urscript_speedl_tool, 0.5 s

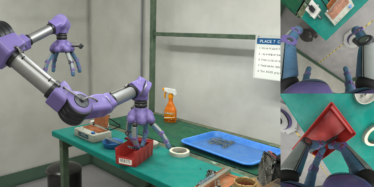R 5 540 1584, 0 100 0, 90 0 -44, 141, tips 0 -21 176, 11 5 178, 0 140 161, -17 -3 181. L -438 257 2026, 0 100 0, 66 0 -75, 195, tips 0 110 179, 110 0 179, 0 -110 179, -110 0 179. Camera 616, 0 19 98, 100 -1 0

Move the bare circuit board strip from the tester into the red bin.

speedl(in_tool([-0.001, 0.000, 0.059, 0.00, 0.00, 0.00]), a=5) # right
rq_move(74) # right
set_thumb([0.000, 0.000, 0.000]) # right
set_index([0.000, 0.000, 0.000]) # right
set_middle([0.000, 0.000, 0.000]) # right
set_ring([0.000, 0.000, 0.000]) # right
speedl(in_tool([0.000, 0.000, 0.000, 0.00, 0.00, 0.00]), a=5) # left
rq_move(0) # left
set_thumb([0.000, 0.000, 0.000]) # left
set_index([0.000, 0.000, 0.000]) # left
set_middle([0.000, 0.000, 0.000]) # left
set_ring([0.000, 0.000, 0.000]) # left
